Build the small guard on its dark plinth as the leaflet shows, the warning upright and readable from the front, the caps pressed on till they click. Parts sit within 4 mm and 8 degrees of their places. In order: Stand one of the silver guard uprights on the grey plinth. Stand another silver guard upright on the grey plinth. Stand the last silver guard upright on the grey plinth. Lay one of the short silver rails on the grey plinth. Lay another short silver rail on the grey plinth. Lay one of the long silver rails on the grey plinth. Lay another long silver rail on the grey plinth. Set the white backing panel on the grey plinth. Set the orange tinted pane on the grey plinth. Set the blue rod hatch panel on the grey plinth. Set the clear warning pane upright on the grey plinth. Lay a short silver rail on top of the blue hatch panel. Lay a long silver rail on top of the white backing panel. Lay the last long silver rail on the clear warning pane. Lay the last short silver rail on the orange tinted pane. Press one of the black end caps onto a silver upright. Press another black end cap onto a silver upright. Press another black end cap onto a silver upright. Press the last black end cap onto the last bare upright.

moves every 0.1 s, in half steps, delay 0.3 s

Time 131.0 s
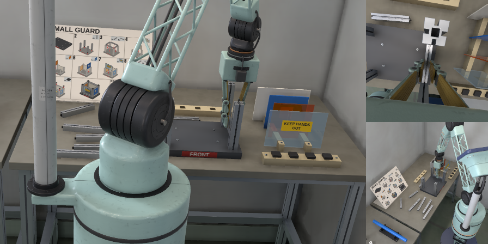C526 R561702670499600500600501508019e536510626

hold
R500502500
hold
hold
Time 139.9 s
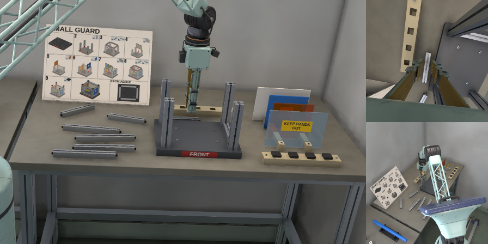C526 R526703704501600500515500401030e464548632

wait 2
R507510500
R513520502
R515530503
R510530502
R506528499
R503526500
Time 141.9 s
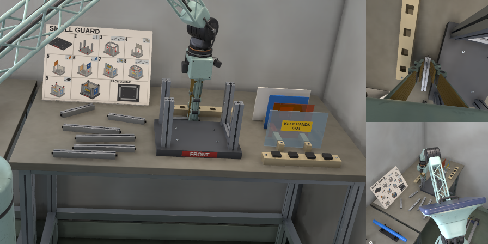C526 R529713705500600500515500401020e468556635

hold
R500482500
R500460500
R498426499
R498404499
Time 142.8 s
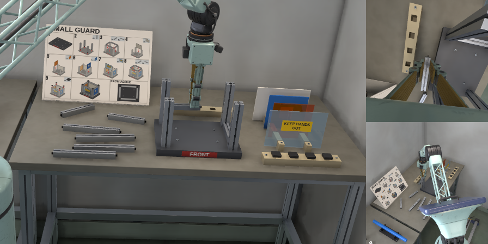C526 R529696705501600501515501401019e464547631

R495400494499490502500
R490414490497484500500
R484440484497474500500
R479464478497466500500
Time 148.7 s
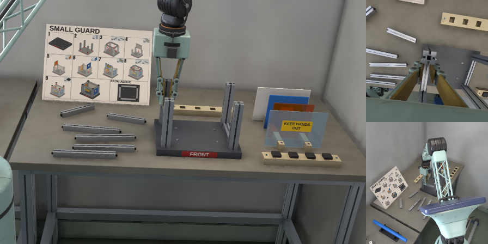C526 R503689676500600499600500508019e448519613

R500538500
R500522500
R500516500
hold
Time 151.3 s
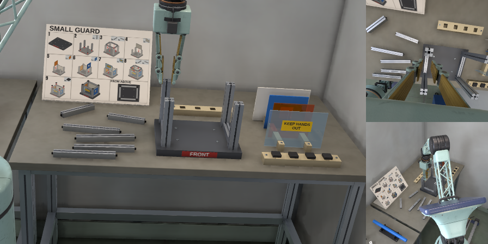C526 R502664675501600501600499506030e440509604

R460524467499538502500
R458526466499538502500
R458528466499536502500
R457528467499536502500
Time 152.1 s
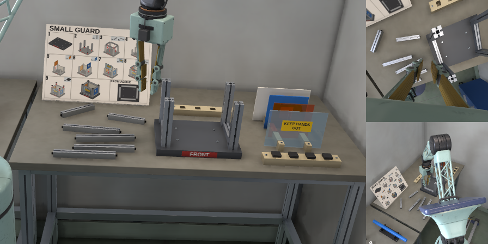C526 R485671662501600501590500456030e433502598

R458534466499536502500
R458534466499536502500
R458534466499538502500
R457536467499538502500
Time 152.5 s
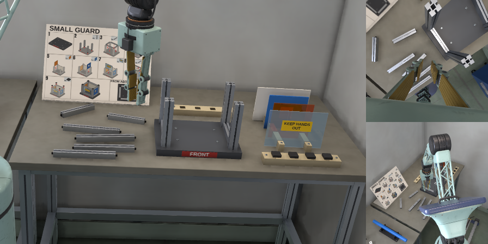C526 R477677656501600501575500434030e430501598

R458538466499536502500
R458540466499536502500
R460540467499536502500
R460540467499538502500
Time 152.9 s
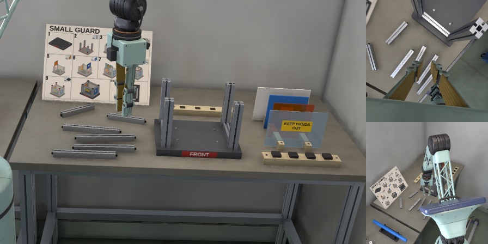C526 R467686648501600500550500414030e429501598

R460542470499536502500
R468542475499526502500
R480538483500516500500
R491528491
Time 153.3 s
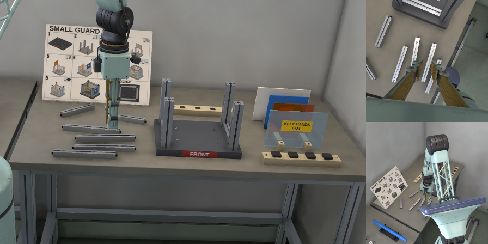C526 R458695640501600500524500403030e429502601

R497518498500502503500
hold
hold
hold
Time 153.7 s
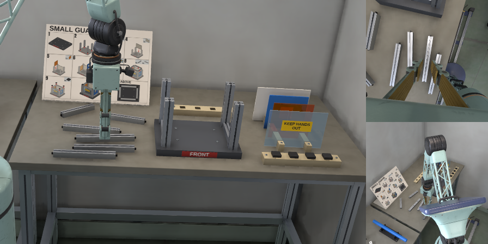C526 R454703637501600500514500401030e431506606

hold
R500516500
R498534499
R500544500
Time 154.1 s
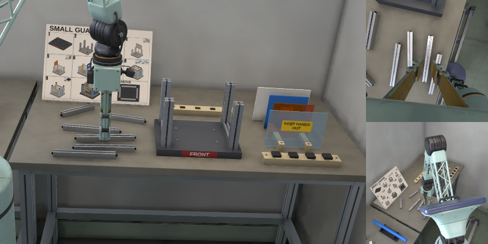C526 R455703637500600500513500401030e432507607

R501542498
R501530498
R500518500
R498506499
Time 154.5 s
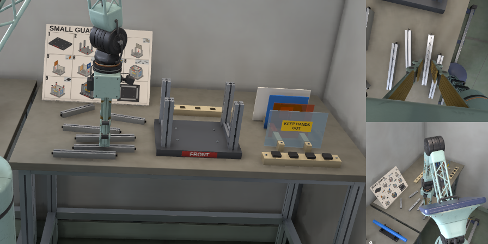C526 R455710637500600500513500401030e436511611

hold
hold
R500500500500500500470
R500500500
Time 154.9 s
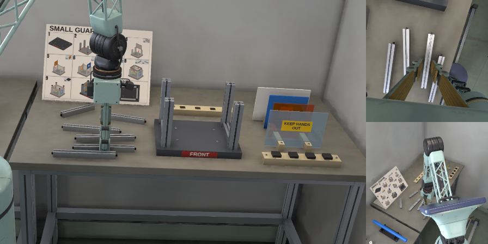C526 R455714637500600500513500401030e438514614

hold
hold
hold
hold
hold
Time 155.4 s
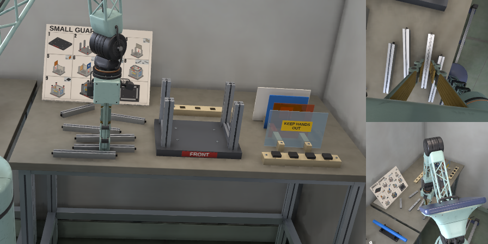C526 R455714637500600500513500401020e438514614

hold
R502486501
R505468503
R518450513
R536440525
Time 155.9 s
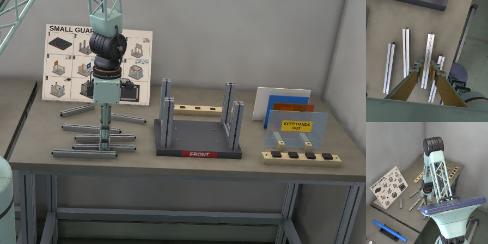C526 R455713637500600500513500401019e438514614

R555438536498502499500
R568440545
R573442549
R573440549
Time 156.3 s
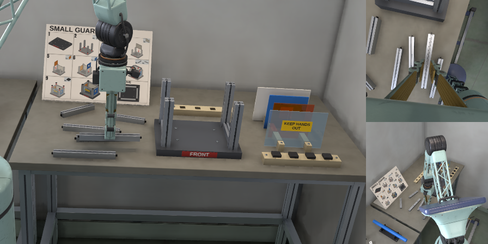C526 R460702641500600500513500401019e435508608

R573440549501502498500
R573444549
R573444549
R573444549502502497500
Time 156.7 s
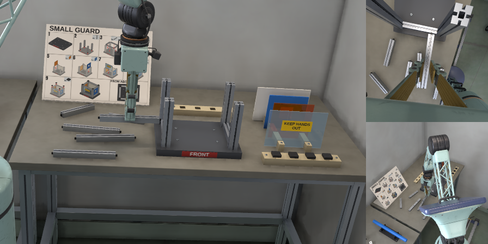C526 R475689651499600499513499401019e435505603

R573444549
R575446550
R577448551502502497500
R578452552
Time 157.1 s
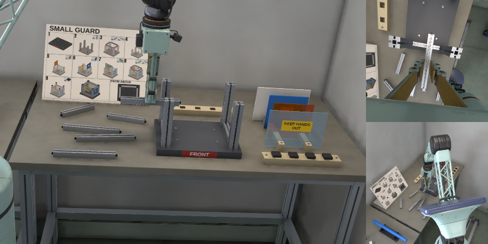C526 R491676662499600499511499401019e438506601

R580458553501502496500
R581464555
R582474557502502494500
R578480552
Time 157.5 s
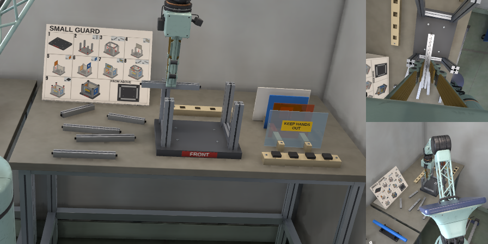C526 R507665673500600500510500401019e443509603

R565488543
R550496533503500495500
R531510522
R518522513
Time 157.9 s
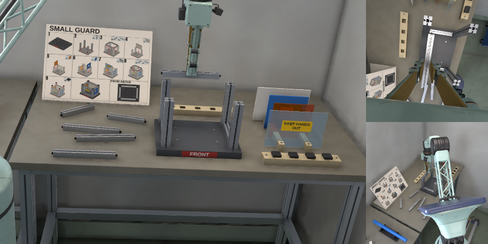C526 R524659684501600499509499400019e451518609

R508524506
R502514501
R500504500
R500502500
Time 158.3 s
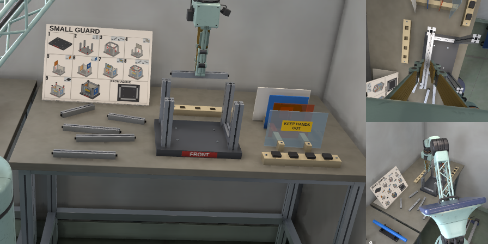C526 R530661688502600500509500400019e455523612

hold
hold
hold
hold
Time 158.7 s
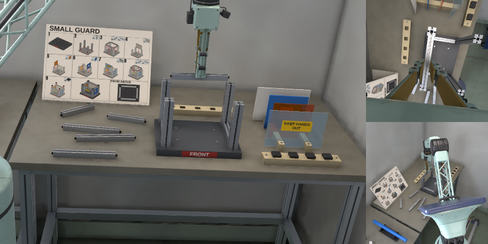C526 R530663688503600500509500400019e455523612

hold
R500504500500502500500
R500506500
R500508500
R500508500
R497506500
R497504500
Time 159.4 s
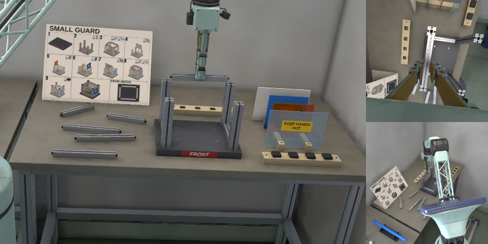C526 R530663688503600500508500400019e456524613

R497502500
hold
R500504500500500503500
R500506500
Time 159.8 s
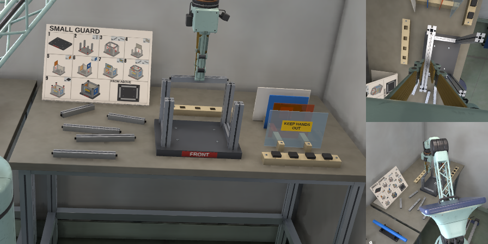C526 R530665688503600500508500400019e456524613

R503508500499500504500
R503508500
R500514500500500503500
R500516500
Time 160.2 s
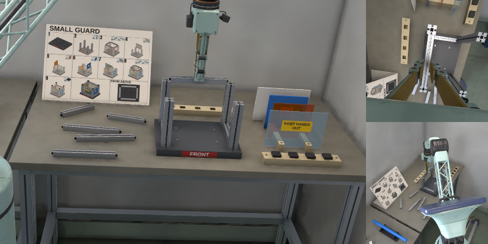C526 R530666688501600500508500400019e456525613

R500514500
R500512500
hold
R500502500
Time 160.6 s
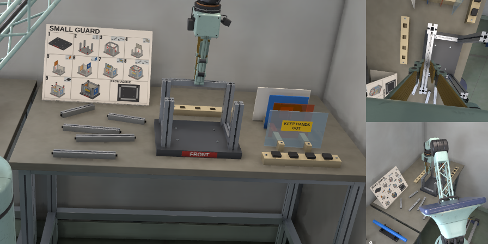C526 R530669688500600500508500400019e458527614

hold
hold
R500516500
R500536500
R500562500
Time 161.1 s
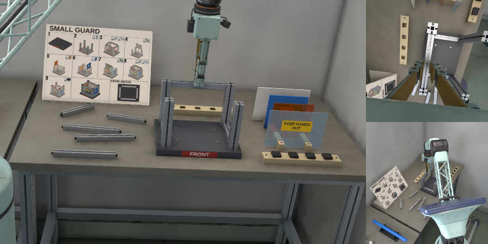C526 R530670688500600500508500400019e459527615

R500578500
R502588501
R500590500
R498582499
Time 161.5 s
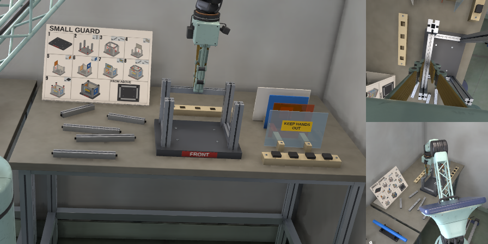C526 R530678688499600500508500400019e461531617

R498574499
R500556500
R500542500
R500524500
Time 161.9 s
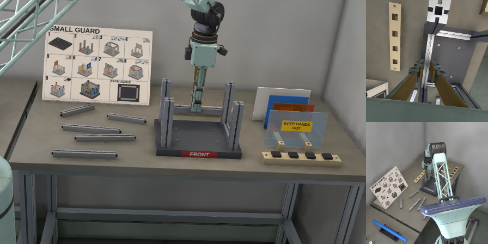C526 R530697688499600500508500400019e466540622

R500514500
hold
hold
R500506500500500500511
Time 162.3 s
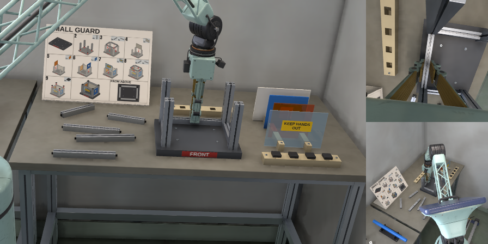C526 R530707689500600500508500400019e468545624

hold
hold
hold
hold
hold
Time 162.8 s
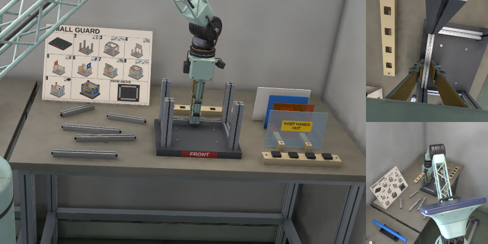C526 R530707689500600500508500400021e468545625

hold
hold
R500482500
R498460499
R489428492
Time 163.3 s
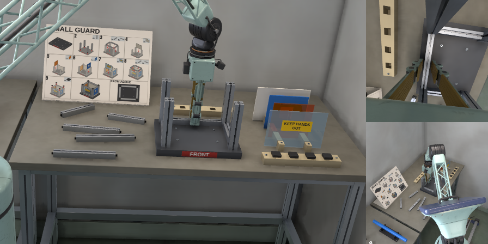C526 R530708689500600501508501400030e469545625

R479408485
R467396477
R459400471
R452404467
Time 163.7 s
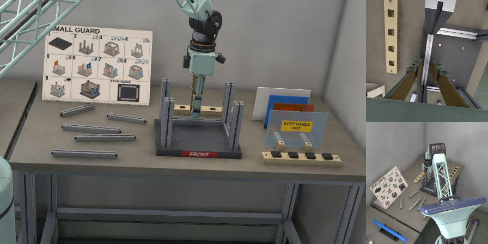C526 R529700688500600501508501400030e466540622

R449406464
R449418464
R449436464
R449468464
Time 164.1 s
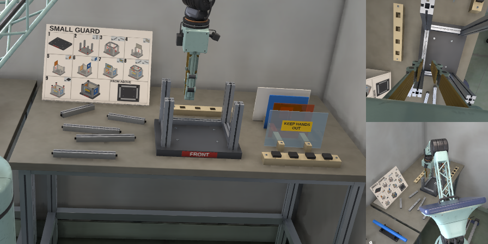C526 R521678682501600502508502400030e455523612

R446496462
R434520454
R421530445
R413538439
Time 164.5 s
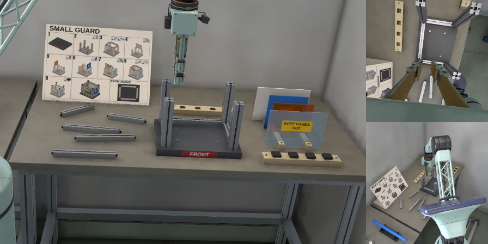C526 R510664674501600502508502400030e444510603

R413540439
R413542439496498502500
R413542439
R415544440
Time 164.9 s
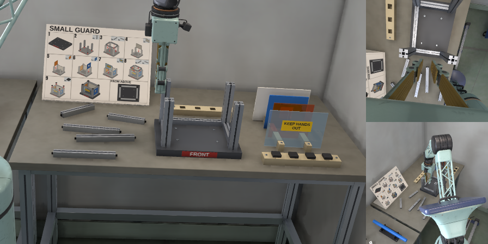C526 R494670663501600502508501400030e437504598

R415544440
R415544440
R416546442
R415544440
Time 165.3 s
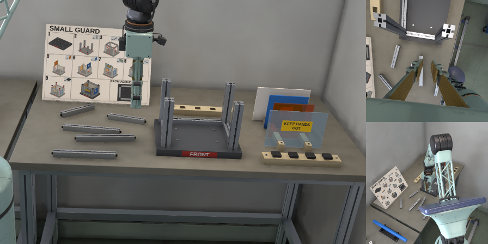C526 R475680650501600501509501400030e430500596

R416544442
R420542444
R428540450
R448538463
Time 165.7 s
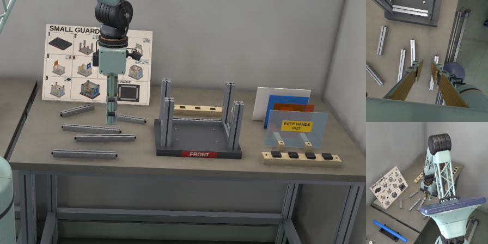C526 R457690637501600501509501400030e426498596

R469536478
R488528489498498503500
R496518495
hold
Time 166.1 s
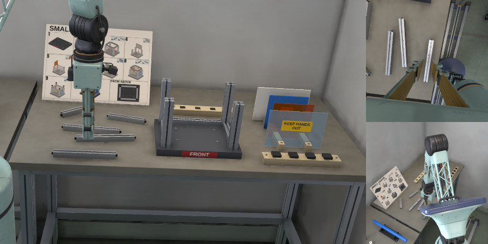C526 R442699626501600501509501400030e424500601

hold
hold
hold
R500512500
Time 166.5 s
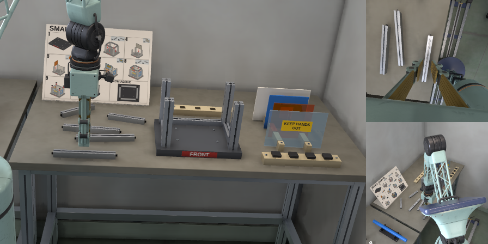C526 R440703624500600500510500400030e426503605

R500522500
R502536501
R501540498
R500538500
